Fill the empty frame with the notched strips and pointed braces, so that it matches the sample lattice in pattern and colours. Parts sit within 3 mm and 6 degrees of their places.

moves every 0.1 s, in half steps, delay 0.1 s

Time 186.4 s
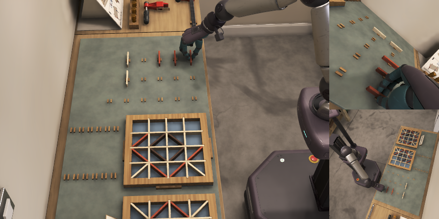C550 R520804576496600500400496498004t515536625i524555626m506556625r490540566l478539559e610705540

R502484498t502519493i498494497m500492497
R502470498t502517494r500500497l501500497
R503462496i498492496m499492496r500500497
R502458480502496500500i498492497r500500497l501500498
R500458457502490500500r500500497l500500498
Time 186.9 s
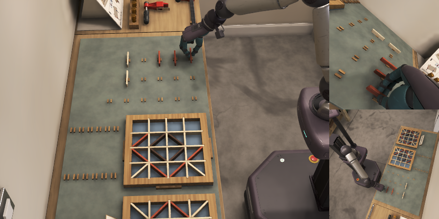C550 R520800576496600500400496498001t515539624i523555625m506555625r490540562l479539556e612703537

R500466427502484500500
R501478402502478502500r500501497l500500498
R502490384502474502500
R500496374504472503500r500501498l500501498
R499498367504472501500
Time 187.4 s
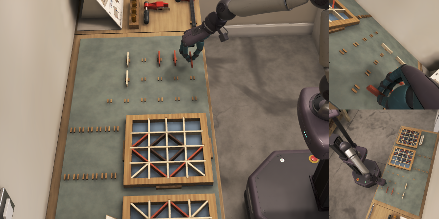C550 R519794558495600501402495483001t515539624i523555625m506555625r490541558l479539553e617699529

R500500365504470501500t501515494r499501499l500501498
R502500366504470503500
R501500368502470502500
R500498365502470502500r500501499l500501499
R500498365502470500500
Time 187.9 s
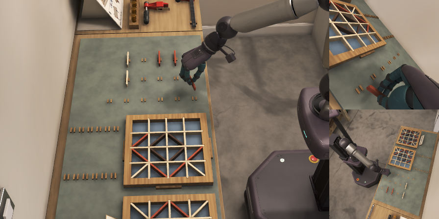C550 R519795528493600503408495461001t515539624i523555625m506555625r490541557l478541551e619697523

R500500365504472503500
R501498368504472503500
R501498368504472503500
R501498370504470503500
R500502374502472502500
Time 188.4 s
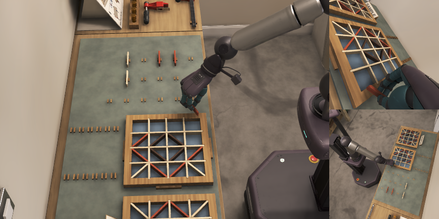C550 R518795498491600504419496442001t515539624i523555625m506555625r490542556l478542551e617697519

R500506384502474502500
R500512406502478500500
R502514429502484500500
R502510460
hold
